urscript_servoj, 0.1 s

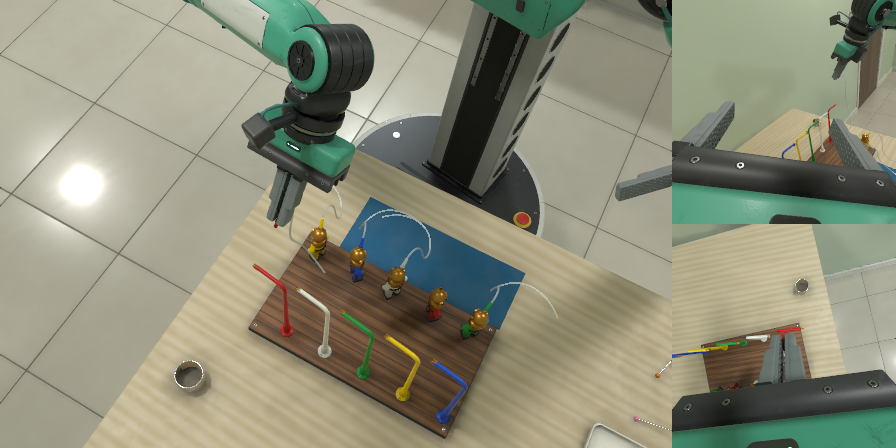R joints 86 12 -74 92 -121 95 67, 657 43 334, 48 5 -88, 12 -99 0, 4. L joints -9 42 49 136 97 -61 140, 443 399 435, 83 -56 -7, -54 -75 -39, 110. Torso joints 686. Camera 957 334 1084, -39 -27 -88, -63 77 4
servoj([1.4985, 0.2166, -1.2948, 1.6084, -2.1135, 1.6545, 1.1701]) # right
rq_move(247) # right
servoj([-0.1608, 0.7359, 0.8471, 2.3671, 1.6892, -1.0582, 2.4360]) # left
rq_move(0) # left
set_torso([0.686])

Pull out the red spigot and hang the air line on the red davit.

servoj([1.4918, 0.1727, -1.3140, 1.4668, -2.1448, 1.6070, 1.1405]) # right
rq_move(255) # right
